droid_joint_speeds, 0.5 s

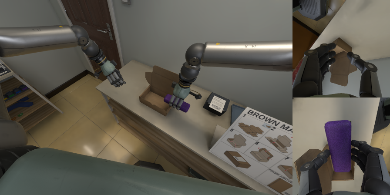R joints 106 24 -112 101 -72 12 11, 519 -105 930, 0 0 -100, -91 42 0, 54, tips 0 -38 145, 23 33 146, 0 33 146, -23 33 146. L joints 114 51 -125 89 -52 38 -29, 583 255 979, 0 -51 -86, 96 24 -14, 29, tips 0 24 145, 23 -23 146, 0 -23 146, -23 -23 147. Torso joints 724. Base. Head 10 52. Camera 130 14 1444, 60 11 -79, 17 -99 0

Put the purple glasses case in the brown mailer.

[-0.10, -0.68, -0.04, -0.82, 0.03, 0.21, -0.09, 0.69, 0.000, 0.000, 0.000, 0.000, 0.000, 0.000, 0.000, 0.000, 0.000, 0.000, 0.000, 0.000, 0.00, 0.00, 0.00, 0.00, 0.00, 0.00, 0.00, 0.77, 0.000, 0.000, 0.000, 0.000, 0.000, 0.000, 0.000, 0.000, 0.000, 0.000, 0.000, 0.000, 0.000, 0.000, 0.000, 0.000, 0.00, 0.00]
